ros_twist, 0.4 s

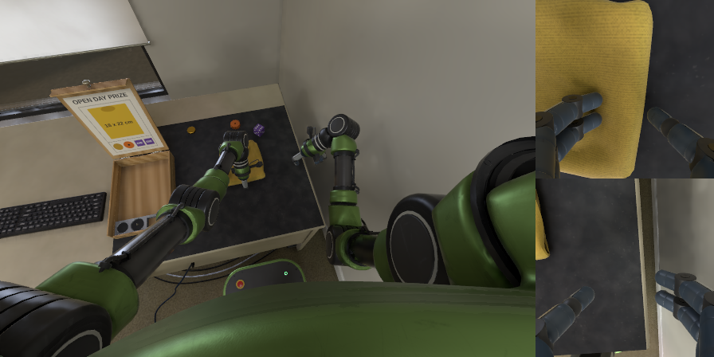R 509 -263 161, 14 1 -99, 0 -100 0, 62, tips 0 -40 145, 12 39 147, -12 39 147. L 555 -5 28, 16 0 -99, -99 0 -16, 46, tips 0 32 146, 12 -31 147, -12 -31 147. Base. Head -12 64. Camera 95 -15 939, 43 -9 -90, -21 -98 0

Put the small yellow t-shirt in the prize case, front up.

right_twist: {linear: {x: 0.000, y: 0.000, z: 0.000}, angular: {x: 0.00, y: 0.00, z: 0.00}}
right_gripper: {position: 0.062}
right_thumb: {thumb_x: 0.000, thumb_y: 0.000, thumb_z: 0.000}
right_index: {index_x: 0.000, index_y: 0.000, index_z: 0.000}
right_middle: {middle_x: 0.000, middle_y: 0.000, middle_z: 0.000}
left_twist: {linear: {x: 0.002, y: 0.001, z: -0.003}, angular: {x: 0.00, y: 0.00, z: 0.00}}
left_gripper: {position: 0.046}
left_thumb: {thumb_x: 0.000, thumb_y: 0.000, thumb_z: 0.000}
left_index: {index_x: 0.000, index_y: 0.000, index_z: 0.000}
left_middle: {middle_x: 0.000, middle_y: 0.000, middle_z: 0.000}
cmd_vel: {linear: {x: 0.000, y: 0.000}, angular: {z: 0.000}}
head: {pan: 0.00, tilt: 0.00}
